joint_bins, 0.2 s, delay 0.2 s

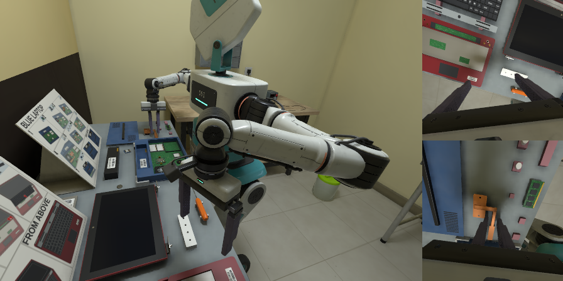R joints 98 109 -103 140 -87 80 -49, 245 -347 29, 4 20 -98, -99 17 0, 25. L joints 102 87 -89 118 -83 101 -132, 347 412 117, 0 0 -100, 28 -96 0, 128. Torso joints 284. Base. Camera 526 684 512, -49 -75 -45, -86 50 9

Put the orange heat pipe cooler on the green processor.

128 128 128 128 128 128 128 0 128 128 128 128 128 128 128 255 128 128 128 128
